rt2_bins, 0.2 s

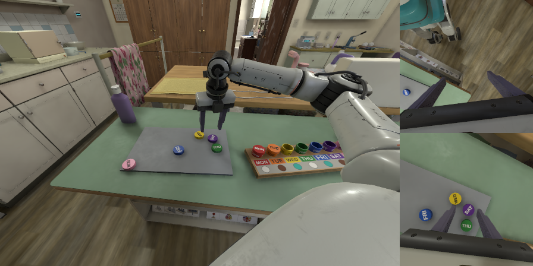R 502 -320 1016, 18 -7 -98, -34 -94 0, 65. L 380 269 1183, 0 0 -100, 0 100 0, 128. Head -32 40. Camera 143 -44 1363, 65 -40 -64, -52 -85 0

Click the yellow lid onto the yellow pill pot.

0 148 143 119 130 129 148 125 128 128 128 128 128 128 0 128 128
